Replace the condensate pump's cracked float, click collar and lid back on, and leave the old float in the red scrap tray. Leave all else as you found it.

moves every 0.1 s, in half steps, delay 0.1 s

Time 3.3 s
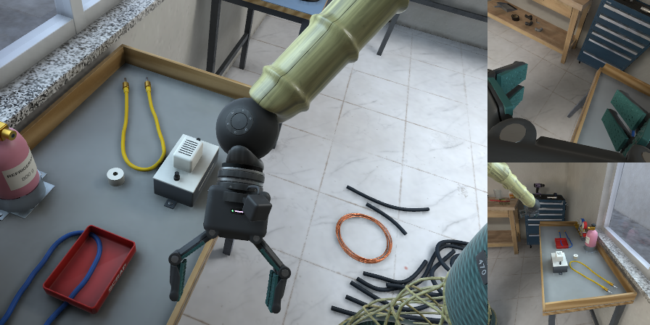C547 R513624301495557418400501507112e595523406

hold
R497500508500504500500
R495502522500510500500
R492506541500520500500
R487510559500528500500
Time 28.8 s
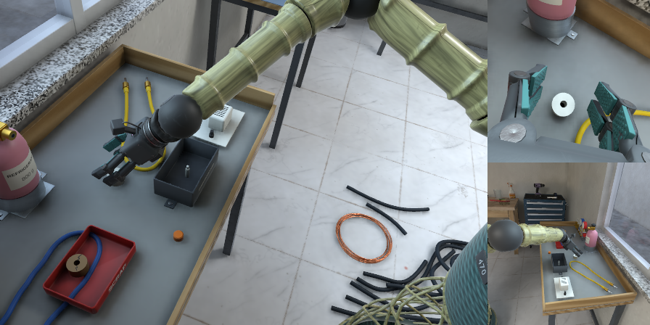C547 R449674398432573504506500600068e577585462

R500520500
R499508498
hold
hold
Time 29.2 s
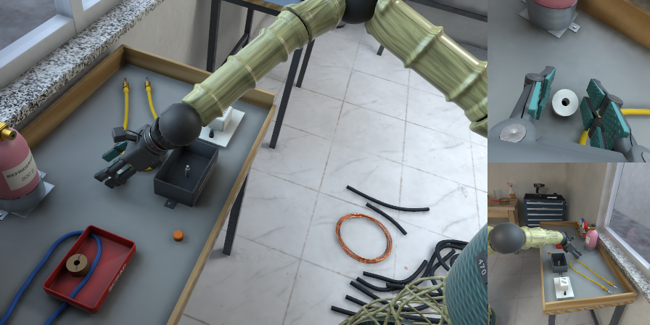C547 R449679398432573504506500600049e576588461

R502498499500500500483
hold
hold
hold
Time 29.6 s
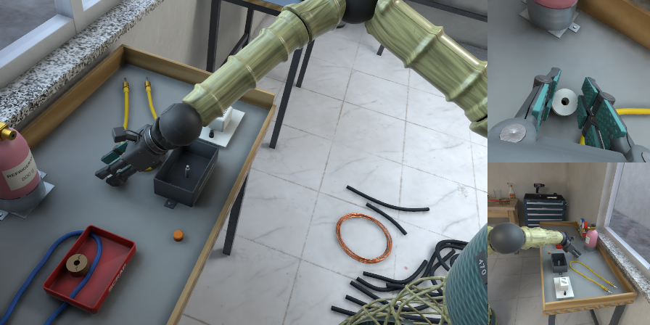C547 R449678398432573504506500600034e576588462

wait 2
R500480500
R502458499
R509432500
R519420502
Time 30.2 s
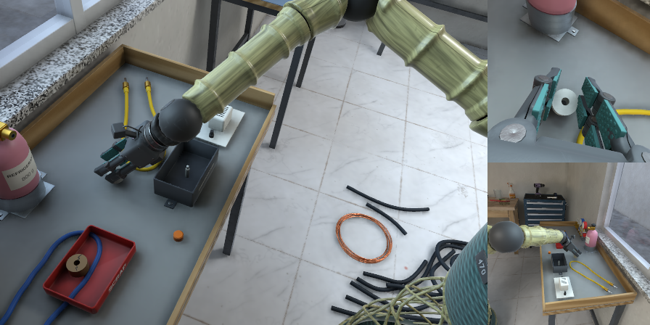C547 R450673398432573504506500600035e579583462

R545434508500508500500
R572458513499516498500
R591480516499520498500
R599494519502520499500
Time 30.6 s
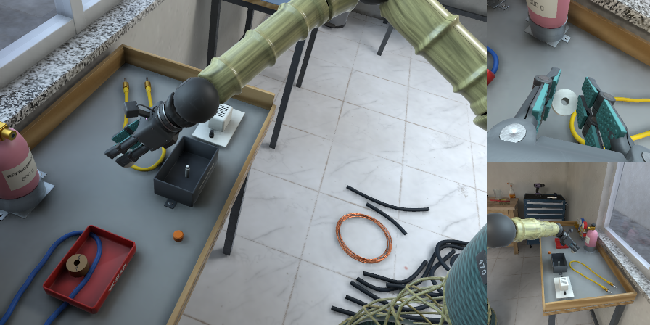C547 R461660400432573509513501599035e588575468

R600500518502520499500
R598502517499520498500
R586512516499520498500e531502530
R569522512501516497500e519508522
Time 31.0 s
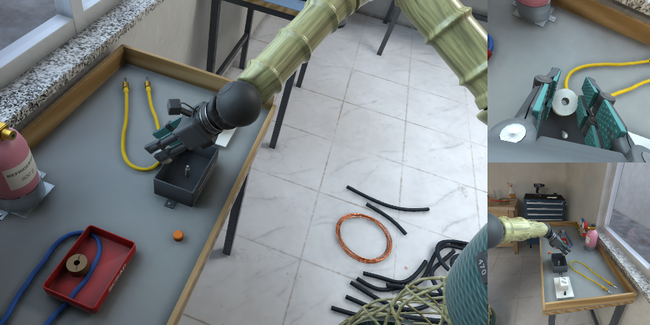C547 R480659404434573517526500597035e595572474

R543532507501510497500e508510512
R521536503e497512503
R507524501
R500508500500500500500
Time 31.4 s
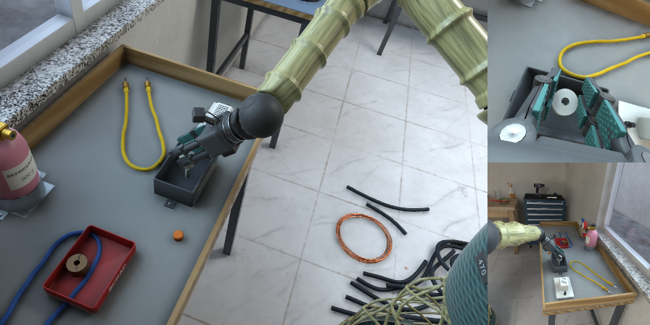C547 R491665406436574522533500594035e597575477

hold
hold
R502512499
R502522499
